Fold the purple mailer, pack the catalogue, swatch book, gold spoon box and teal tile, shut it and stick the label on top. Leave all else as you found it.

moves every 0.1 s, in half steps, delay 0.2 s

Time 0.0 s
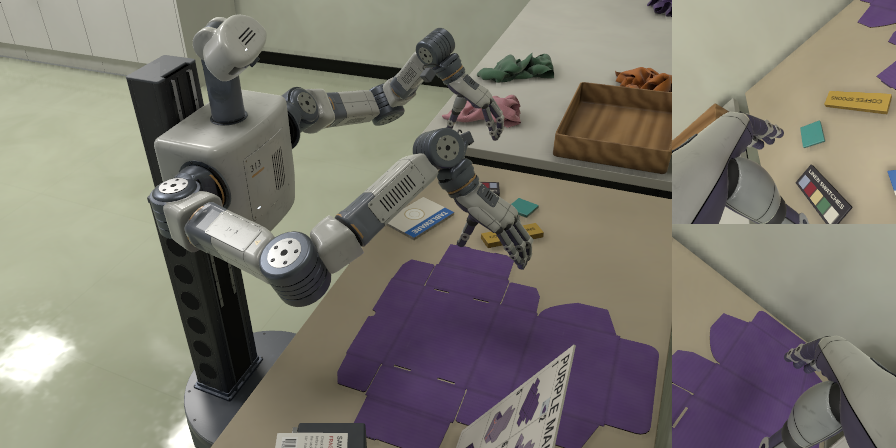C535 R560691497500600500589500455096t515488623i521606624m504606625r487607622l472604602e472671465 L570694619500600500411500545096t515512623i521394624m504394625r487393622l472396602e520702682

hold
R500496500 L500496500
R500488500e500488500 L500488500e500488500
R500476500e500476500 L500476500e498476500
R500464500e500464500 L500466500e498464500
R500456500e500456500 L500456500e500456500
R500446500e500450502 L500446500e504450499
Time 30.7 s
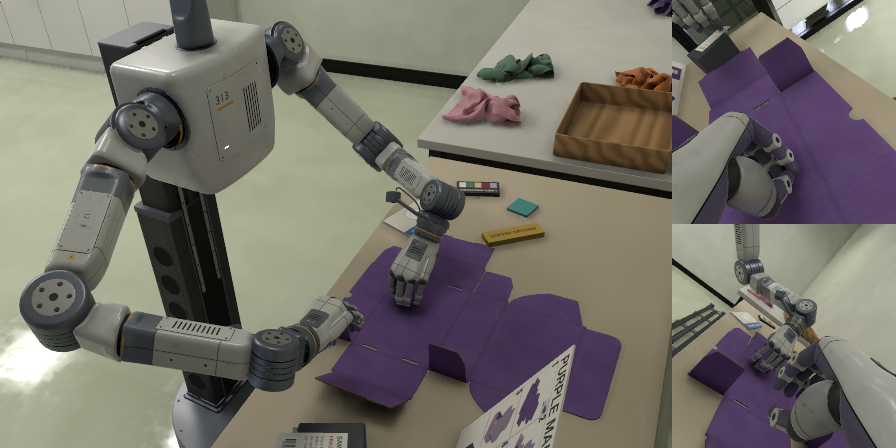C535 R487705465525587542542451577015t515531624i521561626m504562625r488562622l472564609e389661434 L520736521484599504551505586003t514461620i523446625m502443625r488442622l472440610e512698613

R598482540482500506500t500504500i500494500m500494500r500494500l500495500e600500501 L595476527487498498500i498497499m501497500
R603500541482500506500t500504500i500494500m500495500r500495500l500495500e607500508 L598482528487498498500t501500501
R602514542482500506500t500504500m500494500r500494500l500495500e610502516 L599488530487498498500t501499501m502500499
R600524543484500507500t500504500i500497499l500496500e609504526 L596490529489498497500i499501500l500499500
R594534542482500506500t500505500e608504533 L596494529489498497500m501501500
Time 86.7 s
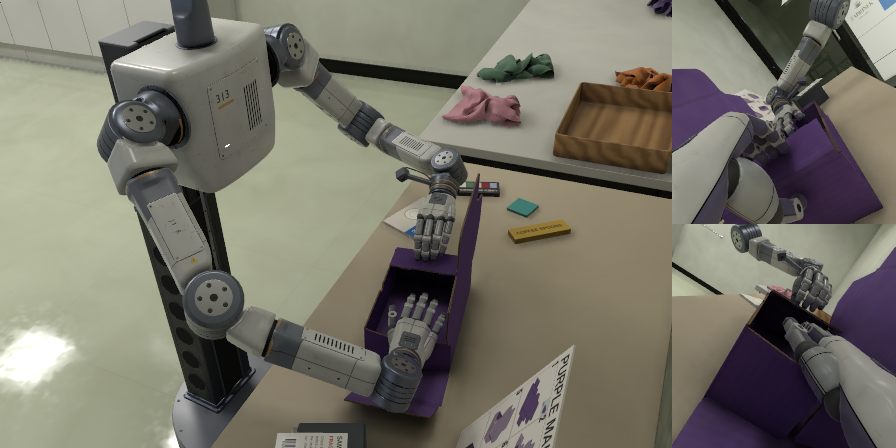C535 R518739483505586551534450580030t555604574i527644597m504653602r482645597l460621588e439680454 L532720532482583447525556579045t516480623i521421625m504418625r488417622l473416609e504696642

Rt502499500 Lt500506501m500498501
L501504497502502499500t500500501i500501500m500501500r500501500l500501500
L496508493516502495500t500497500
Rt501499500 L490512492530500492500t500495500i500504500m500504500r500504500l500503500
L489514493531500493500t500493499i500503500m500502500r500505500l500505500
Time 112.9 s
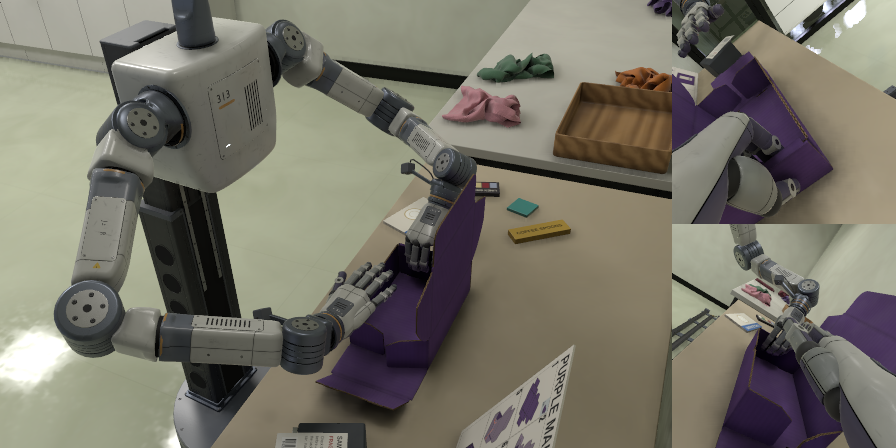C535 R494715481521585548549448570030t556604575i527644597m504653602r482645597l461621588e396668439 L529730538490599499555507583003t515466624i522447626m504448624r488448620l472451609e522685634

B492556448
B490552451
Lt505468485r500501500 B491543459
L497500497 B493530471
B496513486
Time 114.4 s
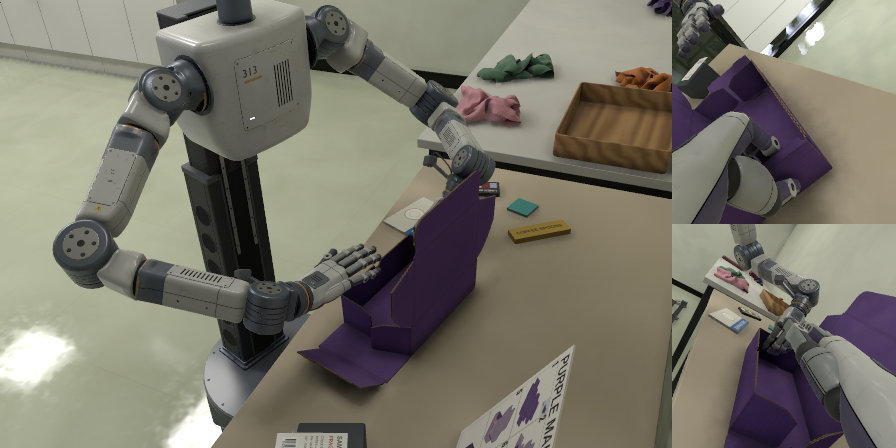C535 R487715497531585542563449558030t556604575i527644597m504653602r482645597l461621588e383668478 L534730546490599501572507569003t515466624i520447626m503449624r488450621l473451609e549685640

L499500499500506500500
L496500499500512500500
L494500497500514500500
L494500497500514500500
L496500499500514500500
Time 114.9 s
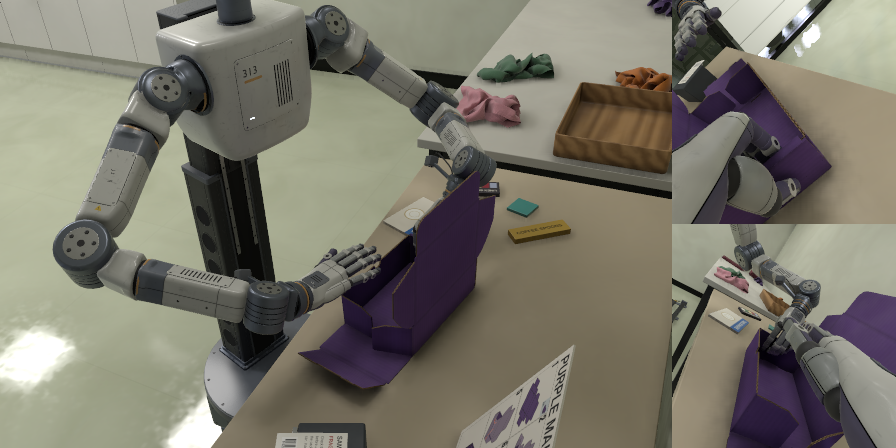C535 R487715497531585542563449558030t556604575i527644597m504653602r482645597l461621588e383668478 L534730545490599501575507566003t515466624i520447626m503449624r488451621l473452609e549685639

L496500499500514500500
Lt503468486i499524488m502507496l499500500
L499500499500504500500
hold
hold
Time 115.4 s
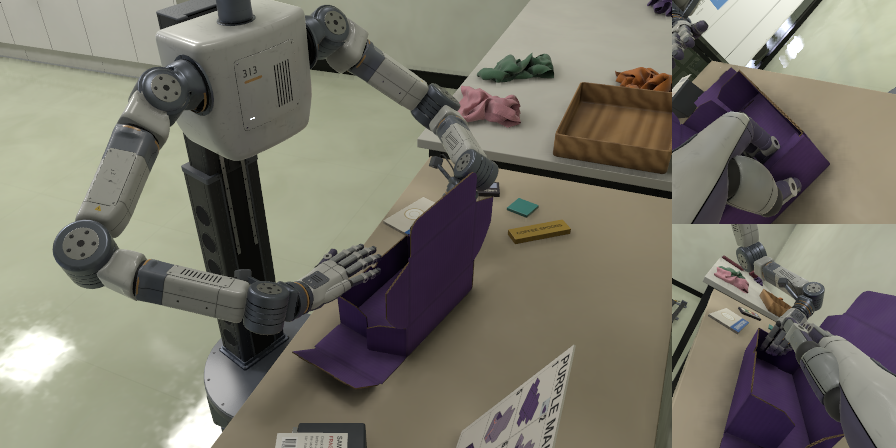C535 R487715497531585542563449558030t556604575i527644597m504653602r482645597l461621588e383668478 L533730545490599502582507557003t516466624i520446626m503450624r489452620l473452609e550685635

Rt503498501i500498502l500499500
Rt518482511i498492509m500493507r500498503
Rt522454529i496478520m500483514r502489511l501499500
Rt502425544i495468524m500466520r503482516l505495505 Lt502468485
Rt459409541i496475516m500463516r504475517l508494506
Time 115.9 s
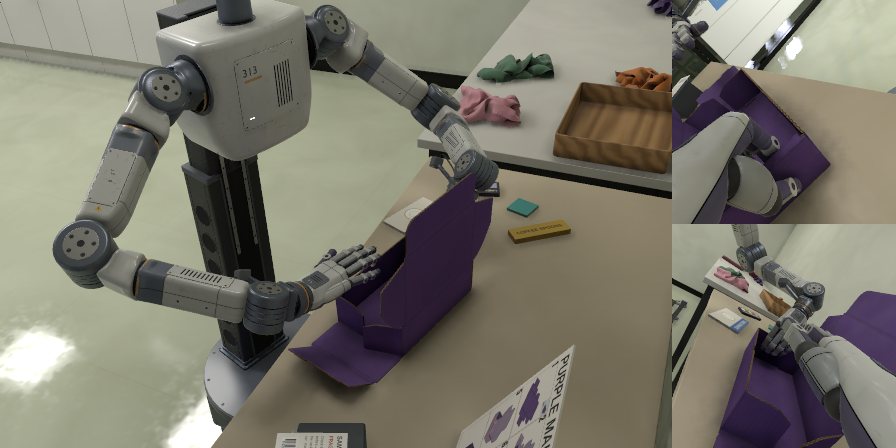C535 R487715497531585542563449558032t560601577i526641599m504652603r482644598l461619590e383668478 L533730545490599502582507556003t516466624i520446626m505449624r489452620l472452609e550685635

Rt444426524m500476509r503473514l508491508
Rt455455506i499492503m500486503l505494505
Rt476480497m500493501r501489504l503495504
Rt490491497r501496502l502496503 Lt501469486
R492496489500500497500t494498499i500501499m500496500r500496501l502496503 L499500501500494494500t500483494i500513495m500503498
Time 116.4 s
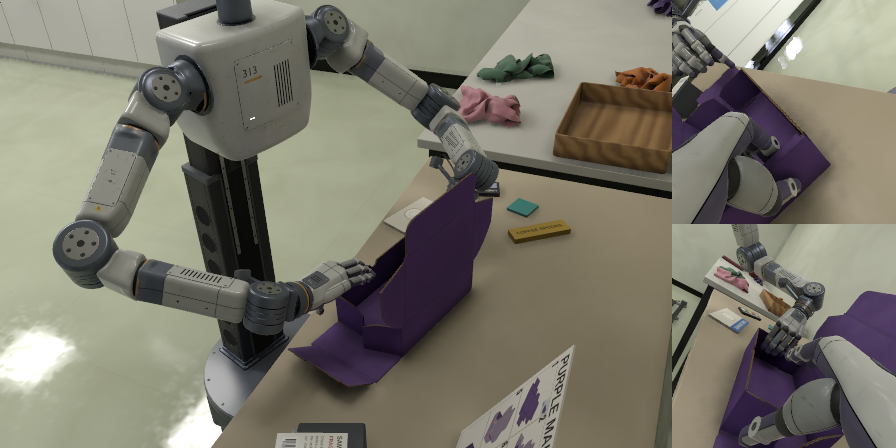C535 R487715497531585542563449558096t526496626i521606624m504612625r487611620l470608599e383668478 L533730545490599502582507557003t516466624i520446626m505449624r489452620l472452609e550685635

R478492466500498494500 L496498504502482484500t501500500i500501500m500501500
R465492445501496493500r500498500 L494496506503474475500t500502500i499498500m500498500r500498500l500498500
R460498430500496492500 L494496506503470472500t500504500i499496500m500496500r500496500l499496500
R460506425500496492500 L497500506502476479500t500500499i499498499m500499499r500499500l500498500
R461514423500496492500e506498497 L499508507t500501500i500496500m500498500r500498500l500497500
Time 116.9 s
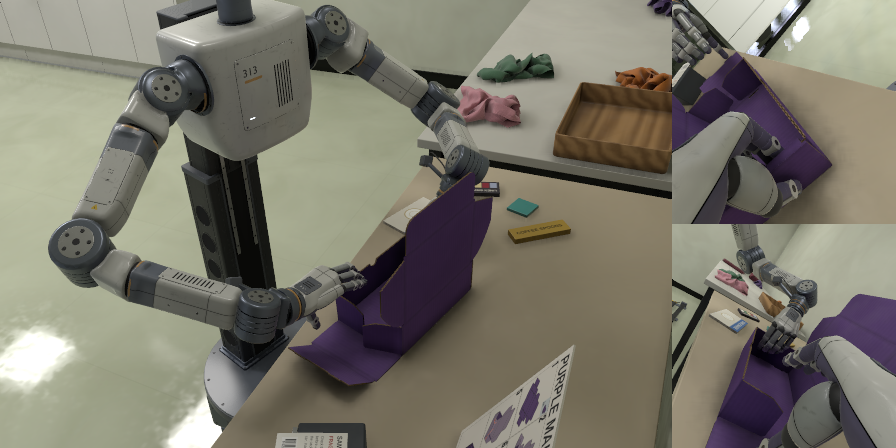C535 R483713491533584543561447559096t515490623i520600626m504605625r487605622l472603603e381668478 L533730546499600503576499565007t516469625i521446627m505448625r488451620l472452609e550684638

R468524436500496492500 L503514509t500509500i500486500m500487501r500485501l500482501
R479532456499496493500 L503518509500500500500t500523500i500478500m500475501r500467501l499470501
R490552479504496493500t500501500i501503499m500498500r500498500l500499501 L504532507t499532500i500471500m500469502r500463500l500461499
R499574493511498489500 L506556506t500533499i501463499m499467502r500461500l500467495
R520568520517500483500r500499500 L506558503t500523498i501471498m499474501r499475500
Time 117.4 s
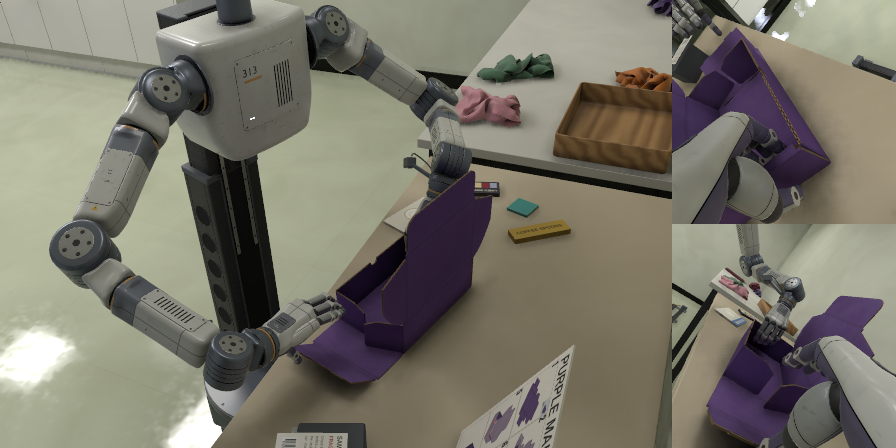C535 R474718474538581544554442561096t515490623i520600626m504605625r487605622l472603603e382669478 L533732547508600504568491573030t516478625i520432626m505435625r488434622l471434610e549684642

R549534553521500482500i500503499e539568537 L504544504t500512498i500474497m499480499r499485500l502490495
R564510566520500483500e531566540 Li500471493m499484497r499494499l501492496
R560502556516500487500 Li500468491m500493498l500493496
R541496539511500492500 Li500479491
R524486524509500494500e504520516 Lm499500503
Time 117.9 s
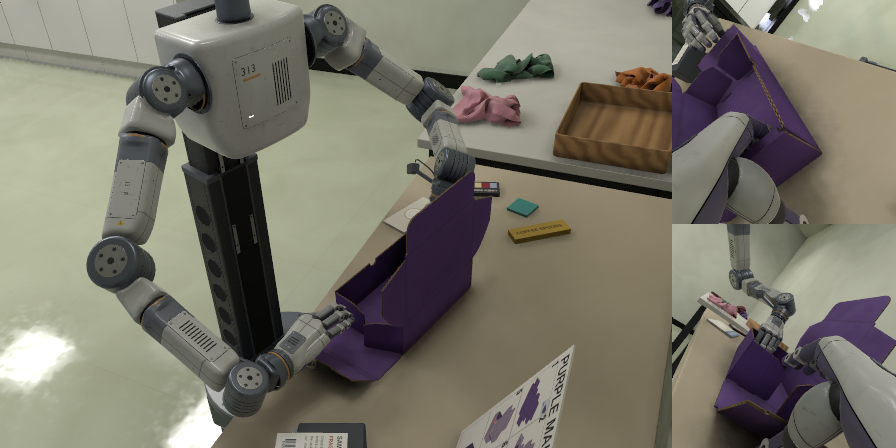C535 R482728483549568555544426551095t515491624i521599626m504603625r487603622l473601604e393684486 L534737548506600500568496573096t515512623i521402627m504395625r487394622l473401605e548686644

R522474523e497516514 L501532507i500501501
R528456526501500499500t500508503 Li500507503m499502504
R532450533500500500500t501510503 Li501508503m500503505
R536454537499500501500t501514504
R538462538t502519506 Li500503501m500505505
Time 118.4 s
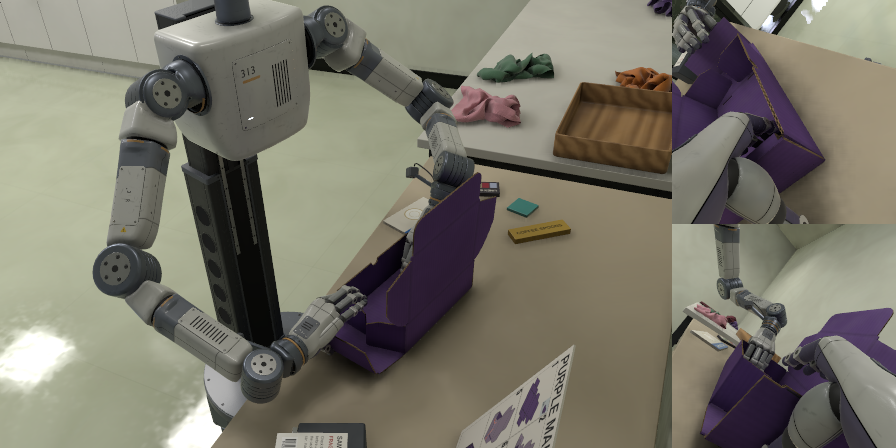C535 R488722489551564558542423548096t514482621i521599626m504603625r487603622l473601604e392688489 L533738547506600498568498573096t515512623i521388622m504390622r487393621l473399604e547686644

R541464541t501523507 Li500501501m500505505
R538476538504498499500t501521506 Lm500505505
R532488530507498496500t501514503
R511498506504500499500t500505501e504500499 Lm501508505
R485506476494502506500t500500499e483480486 Lm501510504
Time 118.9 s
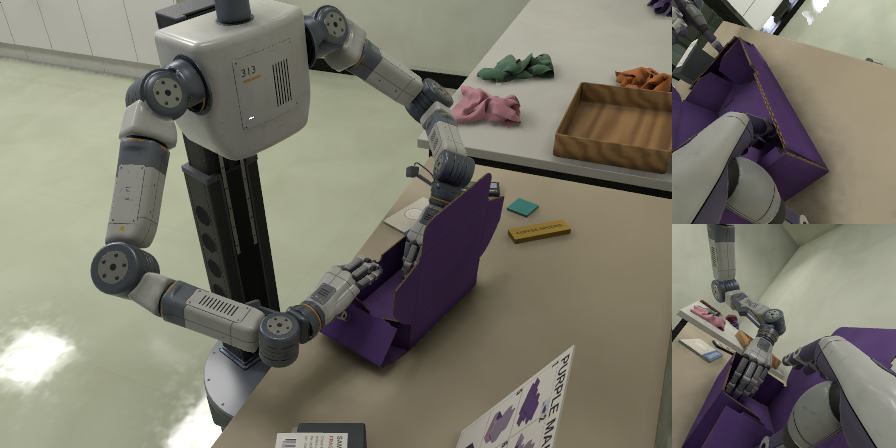C535 R496713499550565557542424549092t515494625i521600626m504603625r487603622l473601604e392687489 L534737547505600497568498574096t515512623i521394624m503389624r487393621l473399604e547686645

R465508453484502513500t500497499 Lm501511504
R459512447480500517500t500496498
R455508440479500521500t500497500i500501500m500498501r500498500l499500500 Lm500511504
R448500433477500522500 Lm500512504
R445490425480500520500t500501501i500500499m500497500r500497500l500499500
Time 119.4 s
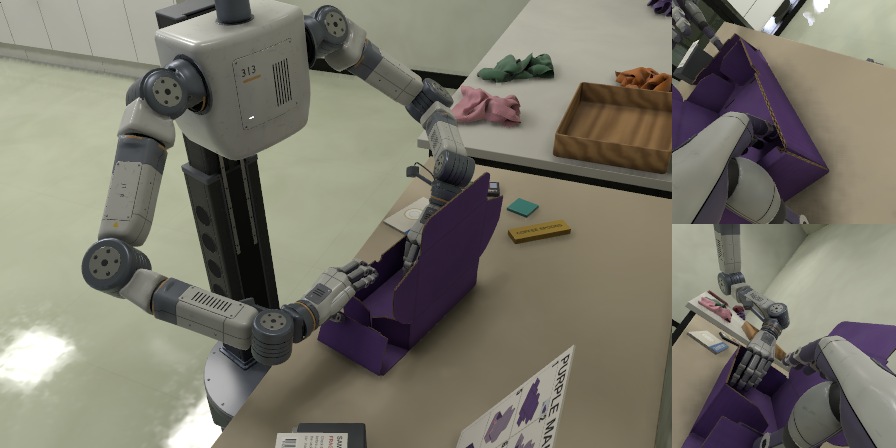C535 R491714493546572552547431555089t515498625i521600626m504603625r487603622l473601604e389683485 L534737547505600497568499574096t515512623i521395624m504390625r487393621l472399604e547686645

R447480418484500515500t500499500e479452476 Lm501513504
R453474415489500511500t500502500i500501500m499500500r500497500l499500500e489456477 Lm501514503
R454472413490498510500t500512501i500496501m500497500r500498500l499502499e494460480
R465478433493498507500t500501500i500497500m500498500l499502499 Lm501514503
R485490465496500504500t500508501i500492501m500496500 Lm501514504
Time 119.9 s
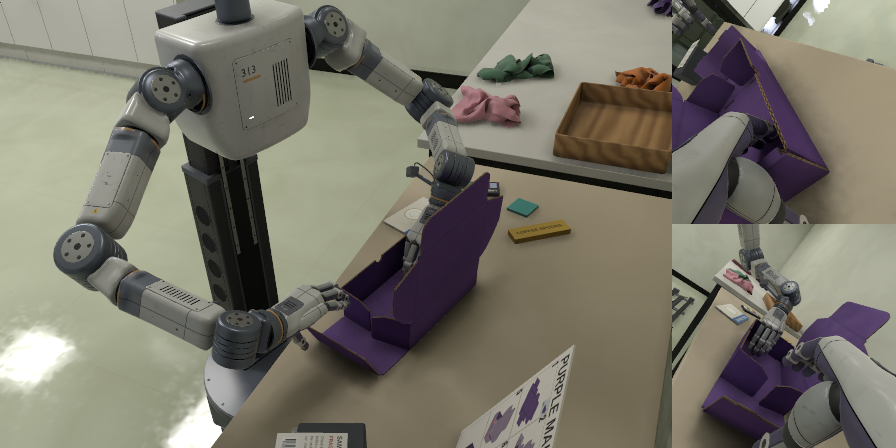C535 R476710474534586538557449564089t515496625i521600625m504600625r488600622l473597606e382671479 L533737547505600497568499574096t515512623i521395624m504391625r487393621l472398604e547686645

R500500492t500514501i500492500m500494500 Lm501514504
Rt500516501i500495499 Lm501515504
Rt500490498i500512497m500502500
Ri500513497 Lm501516504
Ri500510498
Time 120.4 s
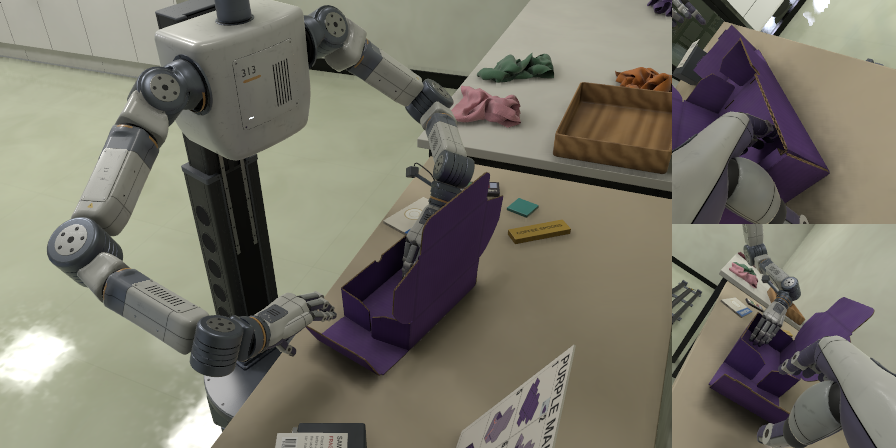C535 R471707465531588535558453567063t515513627i521586629m504594625r488599622l472596607e382667478 L533737547505600497568499574096t515512623i521395624m504391625r487393621l472398604e547686645

R506504494 Lm501516504
Lm501517504
hold
hold
R507504501t500513500i500490499m500488500r500488500l500488503 Lm501518504
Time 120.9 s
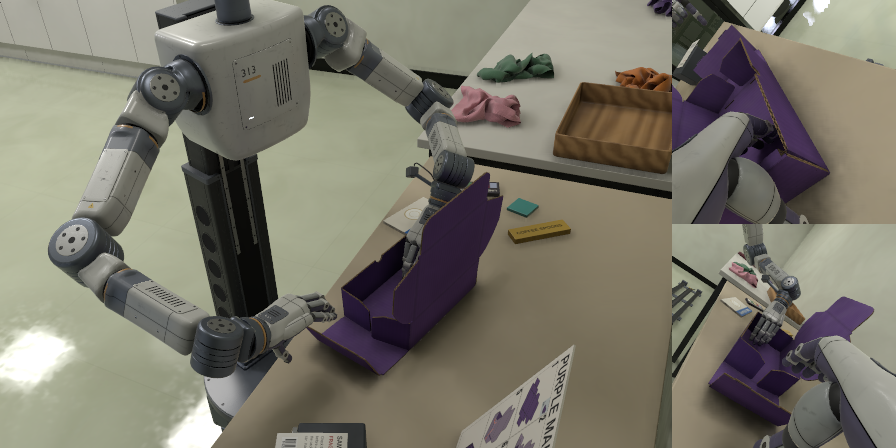C535 R472707465531588535558453567087t515496624i521598626m504598625r488599622l472596606e383667478 L533737547505600497568499574096t515512623i521395624m504392625r487393621l472398604e547686644

R508506503l500488503
R510508504t500512500i500491499m500488500r500488500l500487502
R511510506t500511500i500488500m500488500r500488500l500494499 Lm502519504
R511510506t499512500i500487500m500488500r500488500
R510508507499500501500t500511500i500487500m500488500r500488500l499494499
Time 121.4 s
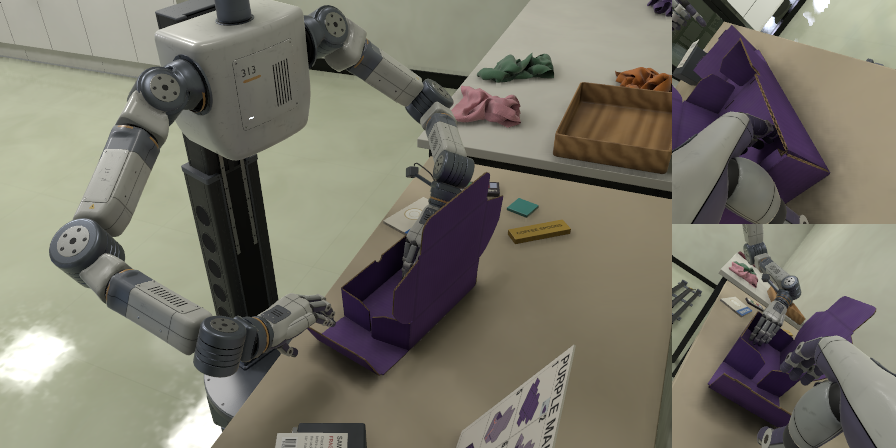C535 R473708466531588535558453567063t516509624i521588625m504585625r488586622l473581611e383668478 L533737547505600497568499574096t515512623i521395624m504392625r487393621l472398603e547686644

R508508506t500510500i500489500m500495500r500493500l499497500 Lm501520504
R510510504t500502500i500495500m500495500r500495500l500496500 Lm501520504
R511510506t500503500i500496500m500496500r500496500l500496500
R510510507t500502500m500499500
R510510507t501516496i500492498m500496498 Lm501521504
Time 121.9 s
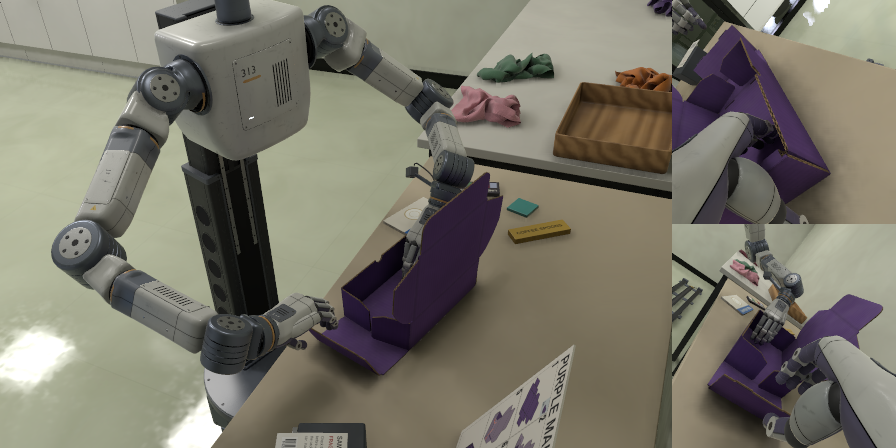C535 R474710468531589534558454567035t515522624i521571625m504572625r488572622l472575609e383669478 L533737546505600497568499574096t515512623i521395624m504392625r487393621l472398603e547686644

R511508506t500506499i500497500m500498500
R511508506t501515496i500492498m500494499
R510510504500500503500t499493502i501504501m500501501 Lm502521504
R508510506
R511510506
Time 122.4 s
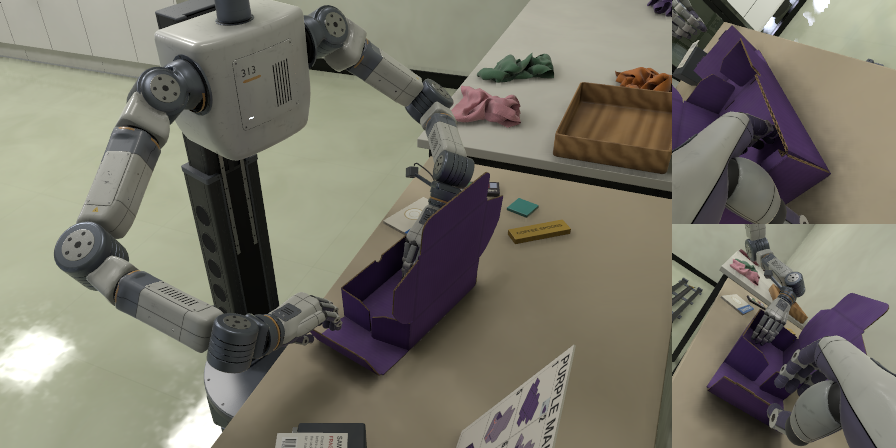C535 R476712470531589534558454567016t516534622i521564624m504567625r488570622l472572609e384670478 L533737546505600497568499574096t515512623i521395624m504393625r487393621l472398603e547686644

R511510506 Lt500499500
R510510504 Lm501522503
R508510506
R508510506
R508512506
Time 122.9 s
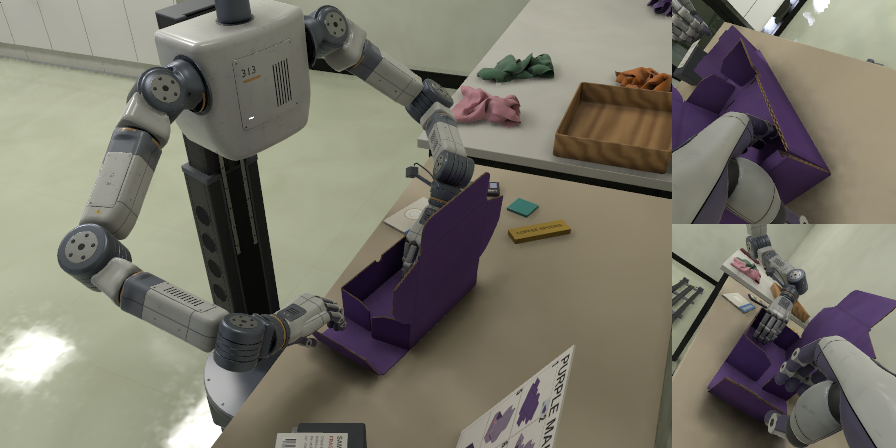C535 R478714472530589534558454567030t515525624i521569625m504569625r488570622l472572609e385671479 L533737546505600497568499574096t515511623i521395624m504393625r487393621l472398603e547686644

R510512504 Lt500501500
R508512503499500501500
R507512501t500501500r500498500l500497500
R510518504t501508499i499497500m500498500
R513528507t500504500i500496500m500495500r500495500l500495500 Lt500499500
